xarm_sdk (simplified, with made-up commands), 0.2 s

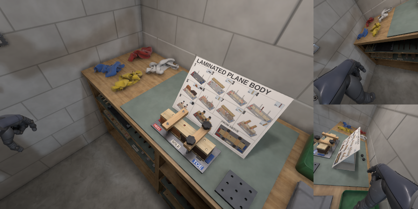R 353 -632 296, -6 17 -98, 94 34 0, 72, tips 15 -12 123, 16 106 124, 6 44 74, -10 40 66, -21 39 60. L 392 458 182, 0 0 -100, -100 0 0, 44, tips 15 -6 124, 15 -87 125, 6 -44 74, -10 -40 66, -21 -39 59. Base. Head 0 46. Camera 112 0 642, 69 0 -72, 0 -100 0
right.set_servo_cartesian([353.4, -632.2, 296.4, -180.0, -10.2, 109.7])
right.set_gripper_position(638)
right.move_thumb(15.4, -12.3, 122.8)
right.move_index(15.5, 105.8, 123.7)
right.move_middle(6.0, 43.8, 74.2)
right.move_ring(-9.9, 39.9, 65.8)
right.move_little(-21.1, 38.7, 59.7)
left.set_servo_cartesian([392.3, 458.5, 182.1, 179.8, -0.1, -90.1])
left.set_gripper_position(394)
left.move_thumb(15.2, -6.2, 124.1)
left.move_index(15.0, -87.4, 125.3)
left.move_middle(6.1, -43.9, 73.9)
left.move_ring(-9.9, -40.3, 65.6)
left.move_little(-21.2, -38.9, 59.2)
base.move(0.0, 0.0, 0.0)
head.move(-0.1, 46.0)

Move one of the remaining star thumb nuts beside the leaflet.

right.set_servo_cartesian([353.4, -632.9, 295.9, -179.9, -10.2, 109.7])
right.set_gripper_position(640)
right.move_thumb(15.4, -12.4, 122.8)
right.move_index(15.4, 106.0, 123.9)
right.move_middle(6.4, 43.8, 73.9)
right.move_ring(-10.0, 40.1, 65.6)
right.move_little(-20.8, 38.7, 59.7)
left.set_servo_cartesian([392.5, 457.7, 182.3, 179.7, -0.2, -90.1])
left.move_index(14.9, -87.4, 125.8)
left.move_middle(6.1, -43.9, 74.0)
left.move_ring(-10.0, -40.4, 65.4)
left.move_little(-20.9, -38.9, 59.2)
base.move(-20.5, -20.7, 6.5)
